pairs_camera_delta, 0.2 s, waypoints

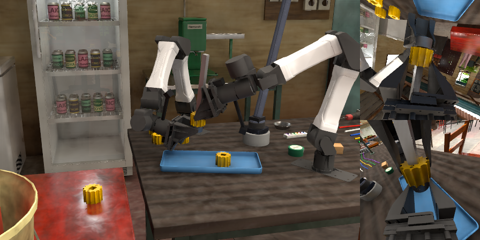R 57 26 1302, 87 34 -36, -47 31 -83, 37. L 63 -14 1284, -86 25 44, -35 34 -87, 48. Camera 509, 0 -96 -29

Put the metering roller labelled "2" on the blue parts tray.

R: grip=-10 | L: position x=+1 y=-16 z=-7 rotation rx=-0.2 ry=+0.0 rz=-0.4 grip=-2
